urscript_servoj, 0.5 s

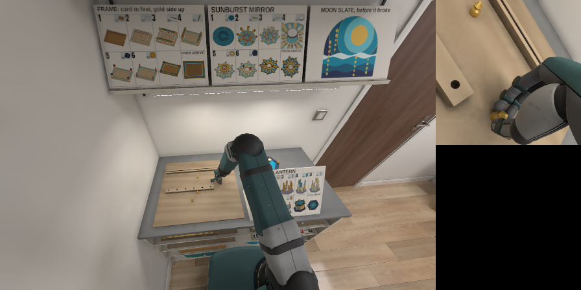R joints -17 56 100 -1 -7, 580 166 854, -18 -13 -98, 90 37 -21, 9, tips 15 35 124, 24 58 126, 6 59 125. Torso joints 748. Base. Camera 23 174 1706, 74 1 -68, 1 -100 0
servoj([-0.2883, 0.9742, 1.7497, -0.0153, -0.1211])
rq_move(231)
set_thumb([0.015, 0.035, 0.124])
set_index([0.024, 0.058, 0.126])
set_middle([0.006, 0.059, 0.125])
set_torso([0.748])
set_base([0.000, 0.000, 0.0000])

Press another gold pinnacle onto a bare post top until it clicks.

servoj([-0.2886, 0.9726, 1.7506, -0.0156, -0.1209])
rq_move(255)
set_thumb([0.016, 0.047, 0.120])
set_index([0.023, 0.050, 0.122])
set_middle([0.006, 0.053, 0.122])
set_base([0.000, 0.000, 0.0005])
